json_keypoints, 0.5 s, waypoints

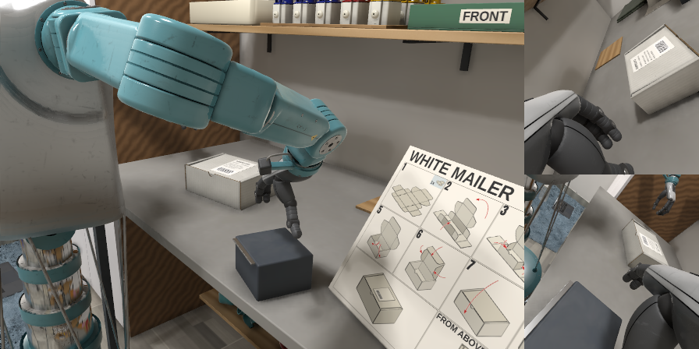R 314 -393 923, -1 -2 -100, 31 95 -2, 96, tips 15 -36 106, 21 130 107, 4 130 108. L 529 290 947, 6 -6 -100, -53 85 -8, 30, tips 15 -24 124, 22 -69 126, 5 -70 126. Base. Camera -167 -931 1269, 60 73 -33, 78 -63 2
{"right": {"points": [314.9, -390.9, 1043.3, 295.4, -448.1, 924.5, 331.7, -338.0, 922.1], "thumb": [15.2, -36.2, 105.9], "index": [21.4, 129.7, 106.9], "middle": [3.9, 130.4, 108.0]}, "left": {"points": [521.8, 297.4, 1066.4, 515.5, 311.6, 944.8, 541.9, 269.3, 948.8], "thumb": [15.1, -24.4, 124.2], "index": [21.5, -68.9, 125.6], "middle": [4.6, -69.9, 125.5]}, "base": [0.0, 0.0, 0.000]}

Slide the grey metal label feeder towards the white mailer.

{"right": {"points": [313.6, -391.4, 1043.5, 294.4, -448.5, 924.7, 330.8, -338.4, 922.5], "thumb": [14.9, -35.9, 106.6], "index": [21.5, 130.0, 106.9], "middle": [3.9, 130.6, 107.9]}, "left": {"points": [520.6, 296.9, 1067.3, 514.5, 311.4, 945.7, 541.2, 268.7, 949.7], "thumb": [15.5, -24.8, 124.2], "index": [21.2, -69.5, 125.9], "middle": [3.7, -70.5, 125.9]}, "base": [-2.1, -1.0, 0.000]}
